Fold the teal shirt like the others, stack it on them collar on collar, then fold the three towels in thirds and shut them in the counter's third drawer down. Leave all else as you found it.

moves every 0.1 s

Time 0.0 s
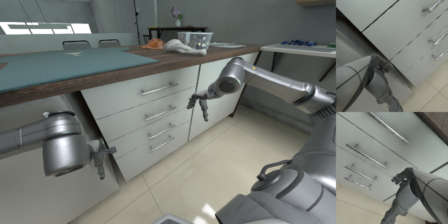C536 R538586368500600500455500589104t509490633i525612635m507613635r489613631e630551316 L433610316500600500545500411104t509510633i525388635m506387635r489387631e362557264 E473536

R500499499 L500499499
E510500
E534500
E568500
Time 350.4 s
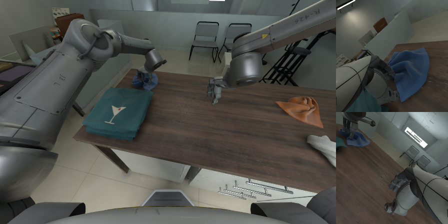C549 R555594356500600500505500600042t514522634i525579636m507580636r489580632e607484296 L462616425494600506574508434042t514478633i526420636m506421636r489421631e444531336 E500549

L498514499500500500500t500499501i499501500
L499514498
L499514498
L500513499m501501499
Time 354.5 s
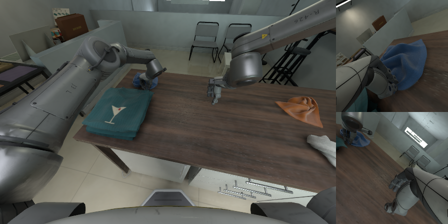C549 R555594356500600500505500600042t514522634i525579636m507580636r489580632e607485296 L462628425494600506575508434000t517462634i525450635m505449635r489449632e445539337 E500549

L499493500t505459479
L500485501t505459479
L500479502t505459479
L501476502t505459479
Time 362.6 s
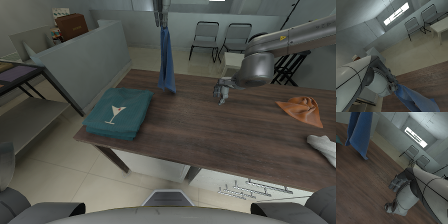C549 R562594356500600500505500600042t514522634i525579636m507580636r489580632e620493291 L496530407499600510514510402000t517460634i525449635m506448636r489449632e437484315 E500549

Lt505460479
Lt505460479
Lt505460479
Lt505460479
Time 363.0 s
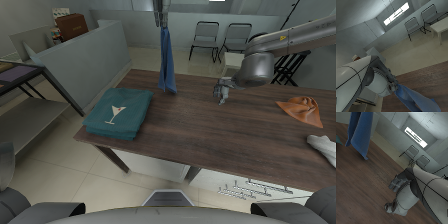C549 R562594356500600500505500600042t514522634i525579636m507580636r489580632e620493291 L496530407499600510514510402000t517460634i525449635m506448636r489449632e437484315 E500549

Lt505460479
Lt505460479
Lt505460479
Lt505460479
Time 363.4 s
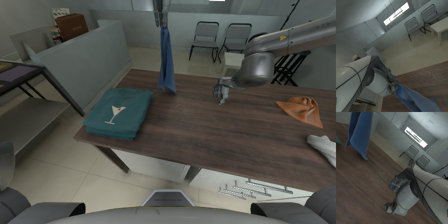C549 R562594356500600500505500600042t514522634i525579636m507580636r489580632e620493291 L496530407499600510514510402000t517460634i525449635m506448636r489449632e437484315 E500549

Lt505460479
Lt505460479
Lt505460479
R499498498i500501500m500501500r500501500 L497498498t505460479
R500495494500503500500t499496500i500505500m500504500r500504500e503503499 L490495498500495500500t505460479
R501491490500508500500t499493500i500508500m500508500r500507500e506506497 L481491498500490500500t505460479
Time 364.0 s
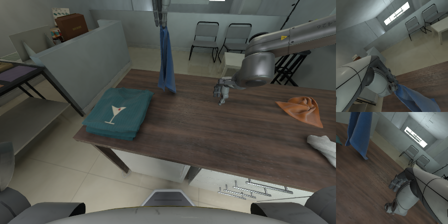C549 R562594355500600500507500600044t514521634i525581636m507581636r489582632e621494290 L494529407499600510517510402000t517460634i525449635m506448636r489449632e437484315 E500549

R502489487499510500500t499492500i500508500m500508500r500508500e505503496 L477489498501488500500t505460479
R502489487499511500500 L475488499500488500500t505460479
R502489487500511500500 L475488499500487500500t505460479
R502490488500511499500 L475490499500487500500t505460479
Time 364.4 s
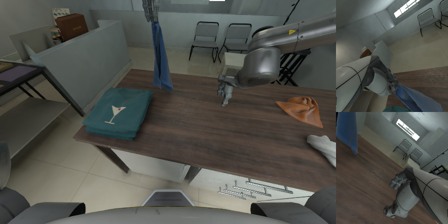C549 R564589350499600500523500597059t512513634i525589636m507589636r489589632e623493287 L485524408497599510534510407000t517460634i525449635m506448636r489449632e436481313 E500549

R502490488500510499500 L476490499500487501500t505460479
R502489487500510500500 L476489499500487501500t505460479
R503489487500510500500 L476488499500487500500t505460479
R502489487499511500500 L476488498500488500500t505460479
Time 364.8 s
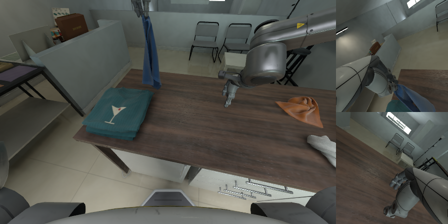C549 R565585345499600500537500593060t512513634i525589636m507589636r489590632e623491285 L475520408495599509551510415000t517460634i525449635m506448636r489449632e436480312 E500549

R502489488499511499500 L476489498500488500500t505460479
R502489488500510499500 L475490499500487501500t505460479
R502489488500510500500 L475489500500487501500t505460479
R502490488500510500500 L477489499500488500500t505460479
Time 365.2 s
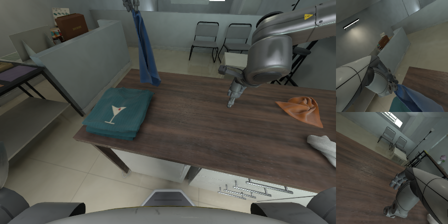C549 R567581340499600500551500586060t512513634i525589636m507589636r489590632e622489283 L465516408494599508566510426000t517460634i525449635m506448636r489449632e437480312 E500549

R501493491 L485493498500492500500t505460479
R499496496500502499500 Lt505460479
R499499499 Lt505460479
Lt505460479
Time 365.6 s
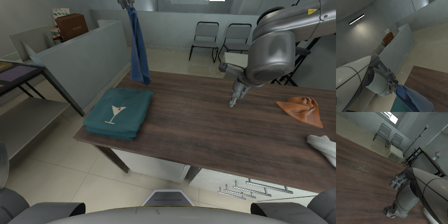C549 R567579338500600500556500583060t512513634i525589636m507589636r489590632e621487283 L461514408493600507571510430000t517460634i525449635m506448636r489449632e437480312 E500549

Lt505460479
Lt505460479
Lt505460479
Lt505460479 B500499499
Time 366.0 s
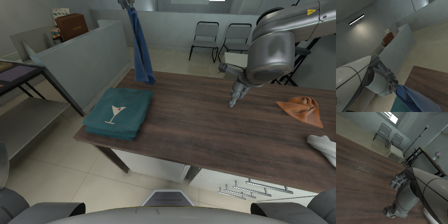C549 R567579338500600500556500583060t512513634i525589636m507589636r489590632e621488283 L461514408493599507571510430000t517460634i525449635m506448636r489449632e437480312 E500549

Lt505460479 B500494492
Lt505460479 B501486481
Lt505460479 B501476468
Lt505460479 B501466455
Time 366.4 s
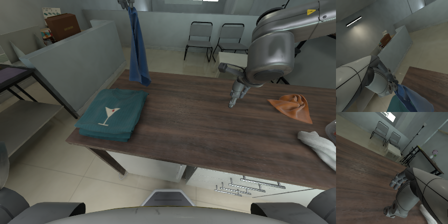C549 R568579338501600500556499583060t512513634i525589636m507589636r489590632e623487283 L461515408494600507571509430000t517460634i525449635m506448636r489449632e439480312 E500549

L507498498t505460479 B501458444
Lt505460479 B501452436
Lt505460479 B501447429
Lt505460479 B501443424
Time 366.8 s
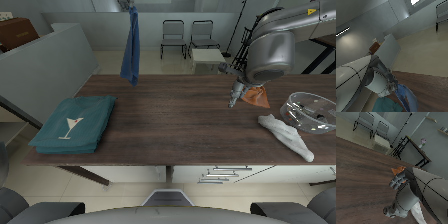C549 R567579338500600500556500583060t512513634i525589636m507589636r489590632e626487279 L461514408493600507571510430000t517460634i525449635m506448636r489449632e443480313 E500549

Lt505460479 B500442422
R501499498 Lt505460479 B500442422
Lt505460479 B500444425
Lt505460479 B501448429
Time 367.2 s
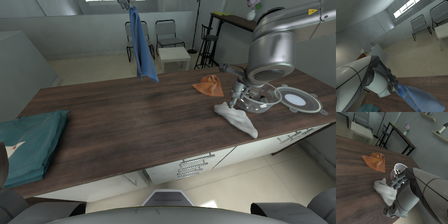C549 R567579338500600500556500583060t512513634i525589636m507589636r489590632e621487282 L461514407493599507571510430000t517460634i525449635m506448636r489449632e437480311 E500549

Lt505460479 B501454437
Lt505460479 B501460446
Lt505460479 B501468458
Lt505460479 B501477470
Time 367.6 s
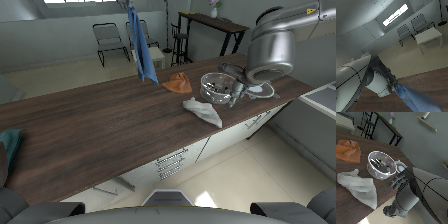C549 R566579338500600500556500583060t512513634i525589636m507589636r489590632e622487281 L460514408492599507571510430000t517460634i525449635m506448636r489449632e438480312 E500549

Lt505460479 B500487483
Lt505460479
Lt505460479
Lt505460479
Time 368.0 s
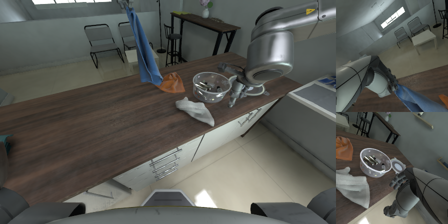C549 R566579338500600500556500583060t512513634i525589636m507589636r489590632e620487283 L460514408493599507571510430000t517460634i525449635m506448636r489449632e436480312 E500549

Lt505460479
Lt505460479
Lt505460479
Lt505460479
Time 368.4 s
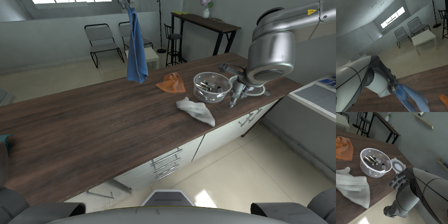C549 R567579338500600500556500583060t512513634i525589636m507589636r489590632e621488283 L461514408493599507571510430000t517460634i525449635m506448636r489449632e437480312 E500549

Lt505460479
Lt505460479
Lt505460479
Lt505460479
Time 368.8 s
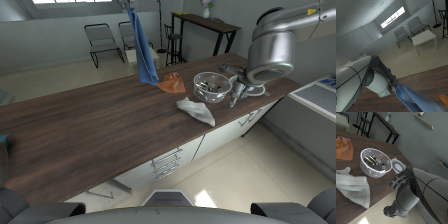C549 R567579338500600500556500583060t512513634i525589636m507589636r489590632e622488283 L461514408493599507571510430000t517460634i525449635m506448636r489449632e437480312 E500549

Lt505460479
Lt505460479
Lt505460479
Lt505460479
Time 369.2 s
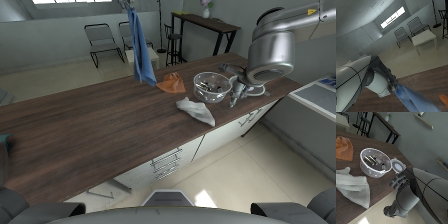C549 R567579338500600500556500583060t512513634i525589636m507589636r489590632e621488283 L461514408493599507571510430000t517460634i525449635m506448636r489449632e437480312 E500549

Lt505460479
Lt505460479
Lt505460479
Lt505460479
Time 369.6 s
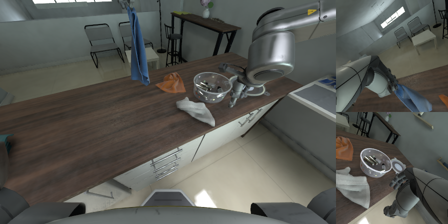C549 R567579338500600500556500583060t512513634i525589636m507589636r489590632e621488283 L461514408493599507571510430000t517460634i525449635m506448636r489449632e437480312 E500549

Lt505460479
Lt505460479
Lt505460479
Lt505460479
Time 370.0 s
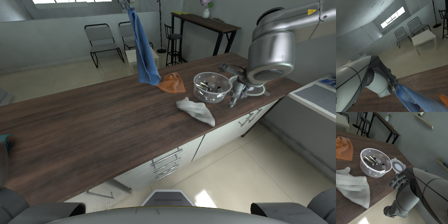C549 R567579338500600500556500583060t512513634i525589636m507589636r489590632e621488283 L461514408493599507571510430000t517460634i525449635m506448636r489449632e437480312 E500549

Lt505460479
Lt505460479
Lt505460479
Lt505460479
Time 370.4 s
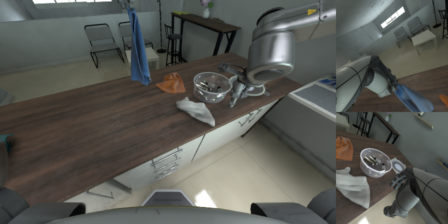C549 R567579338500600500556500583060t512513634i525589636m507589636r489590632e621488283 L461514408493599507571510430000t517460634i525449635m506448636r489449632e437480312 E500549

Lt505460479
Lt505460479
Lt505460479
Lt505460479
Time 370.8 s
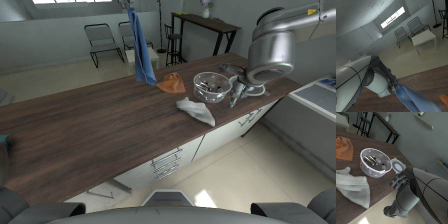C549 R567579338500600500556500583060t512513634i525589636m507589636r489590632e621488283 L461514408493599507571510430000t517460634i525449635m506448636r489449632e437480312 E500549

Lt505460479
Lt505460479
Lt505460479
Lt505460479
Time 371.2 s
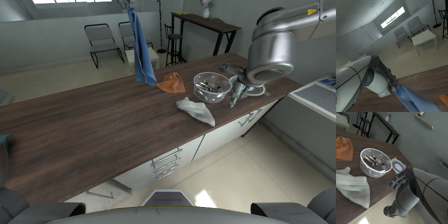C549 R567579338500600500556500583060t512513634i525589636m507589636r489590632e621488283 L461514408493599507571510430000t517460634i525449635m506448636r489449632e437480312 E500549

Lt505460479
Lt505460479
Lt505460479
Lt505460479
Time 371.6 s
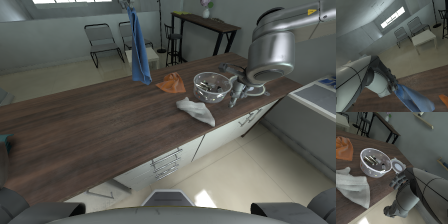C549 R567579338500600500556500583060t512513634i525589636m507589636r489590632e621488283 L461514408493599507571510430000t517460634i525449635m506448636r489449632e437480312 E500549

Lt505460479
Lt505460479
Lt505460479
Lt505460479
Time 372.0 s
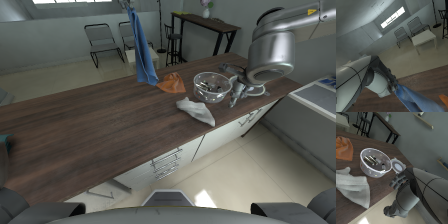C549 R567579338500600500556500583060t512513634i525589636m507589636r489590632e621488283 L461514408493599507571510430000t517460634i525449635m506448636r489449632e437480312 E500549

Lt505460479
Lt505460479
Lt505460479
Lt505460479
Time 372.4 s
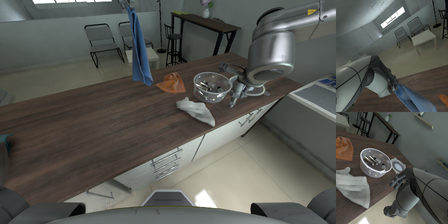C549 R567579338500600500556500583060t512513634i525589636m507589636r489590632e621488283 L461514408493599507571510430000t517460634i525449635m506448636r489449632e437480312 E500549

Lt505460479
Lt505460479
Lt505460479
Lt505460479
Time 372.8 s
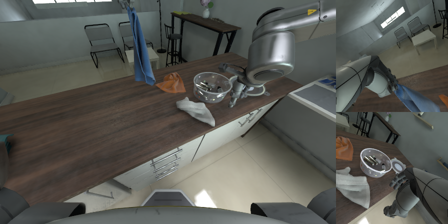C549 R567579338500600500556500583060t512513634i525589636m507589636r489590632e621488283 L461514408493599507571510430000t517460634i525449635m506448636r489449632e437480312 E500549

Lt505460479
Lt505460479
Lt505460479
Lt505460479
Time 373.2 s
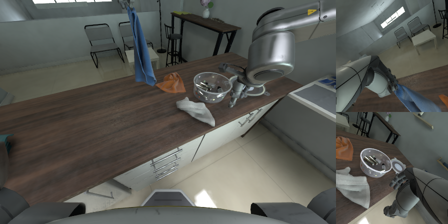C549 R567579338500600500556500583060t512513634i525589636m507589636r489590632e621488283 L461514408493599507571510430000t517460634i525449635m506448636r489449632e437480312 E500549

Lt505460479
Lt505460479
Lt505460479
Lt505460479
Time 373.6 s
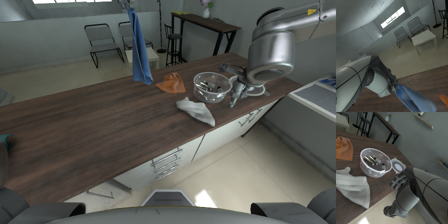C549 R567579338500600500556500583060t512513634i525589636m507589636r489590632e621488283 L461514408493599507571510430000t517460634i525449635m506448636r489449632e437480312 E500549

Lt505460479
Lt505460479
Lt505460479
Lt505460479
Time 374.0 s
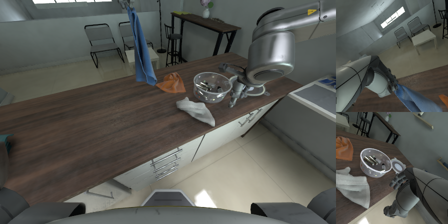C549 R567579338500600500556500583060t512513634i525589636m507589636r489590632e621488283 L461514408493599507571510430000t517460634i525449635m506448636r489449632e437480312 E500549

Lt505460479
Lt505460479
Lt505460479
Lt505460479
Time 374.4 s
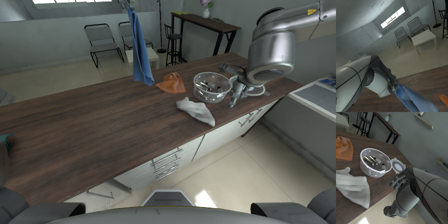C549 R567579338500600500556500583060t512513634i525589636m507589636r489590632e621488283 L461514408493599507571510430000t517460634i525449635m506448636r489449632e437480312 E500549

Lt505460479
Lt505460479
Lt505460479
Lt505460479
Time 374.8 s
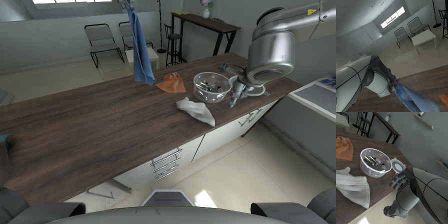C549 R567579338500600500556500583060t512513634i525589636m507589636r489590632e621488283 L461514408493599507571510430000t517460634i525449635m506448636r489449632e437480312 E500549

Lt505460479
Lt505460479
Lt505460479
Lt505460479
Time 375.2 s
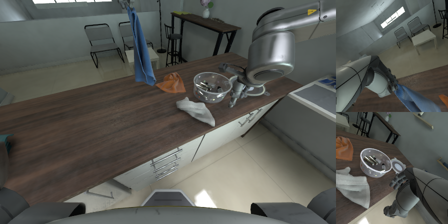C549 R567579338500600500556500583060t512513634i525589636m507589636r489590632e621488283 L461514408493599507571510430000t517460634i525449635m506448636r489449632e437480312 E500549

Lt505460479
Lt505460479
Lt505460479
Lt505460479
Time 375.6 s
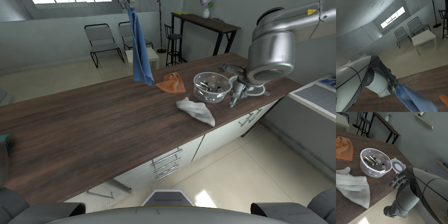C549 R567579338500600500556500583060t512513634i525589636m507589636r489590632e621488283 L461514408493599507571510430000t517460634i525449635m506448636r489449632e437480312 E500549

Lt505460479
Lt505460479
Lt505460479
Lt505460479
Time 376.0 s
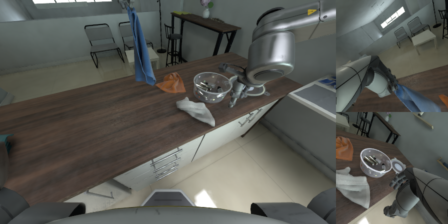C549 R567579338500600500556500583060t512513634i525589636m507589636r489590632e621488283 L461514408493599507571510430000t517460634i525449635m506448636r489449632e437480312 E500549

Lt505460479
Lt505460479
Lt505460479
Lt505460479
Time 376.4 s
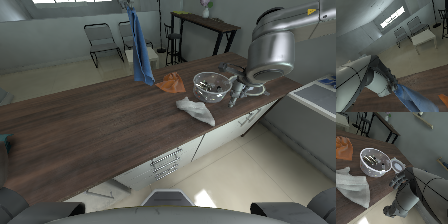C549 R567579338500600500556500583060t512513634i525589636m507589636r489590632e621488283 L461514408493599507571510430000t517460634i525449635m506448636r489449632e437480312 E500549

Lt505460479
Lt505460479
Lt505460479
Lt505460479
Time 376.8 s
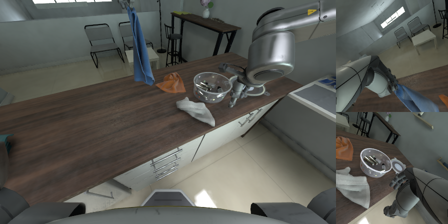C549 R567579338500600500556500583060t512513634i525589636m507589636r489590632e621488283 L461514408493599507571510430000t517460634i525449635m506448636r489449632e437480312 E500549

Lt505460479
Lt505460479
Lt505460479
Lt505460479
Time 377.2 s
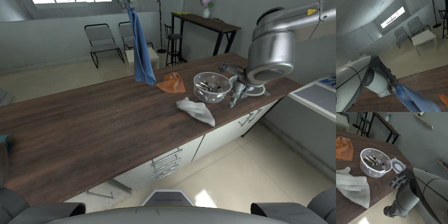C549 R567579338500600500556500583060t512513634i525589636m507589636r489590632e621488283 L461514408493599507571510430000t517460634i525449635m506448636r489449632e437480312 E500549

Lt505460479
Lt505460479
Lt505460479
Lt505460479
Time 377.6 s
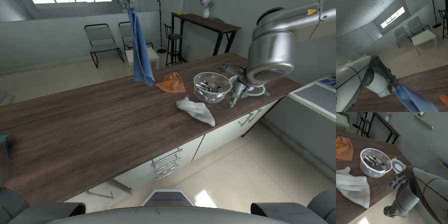C549 R567579338500600500556500583060t512513634i525589636m507589636r489590632e621488283 L461514408493599507571510430000t517460634i525449635m506448636r489449632e437480312 E500549

Lt505460479
Lt505460479
Lt505460479
Lt505460479
